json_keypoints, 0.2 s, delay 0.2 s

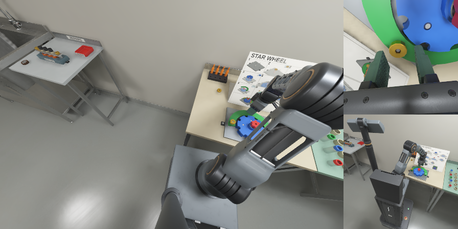R 448 -196 79, 0 0 -100, -78 63 0, 43. Base. Head 12 60. Camera 5 180 638, 49 10 -87, 21 -98 0
{"arm": {"points": [447.5, -196.2, 198.7, 472.1, -216.2, 78.7, 423.0, -176.4, 78.7]}, "base": [0.0, 0.0, 0.000], "head": [0.210, 1.049]}

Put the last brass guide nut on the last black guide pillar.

{"arm": {"points": [457.8, -109.6, 228.9, 485.6, -126.7, 108.9, 430.0, -93.0, 108.9]}}
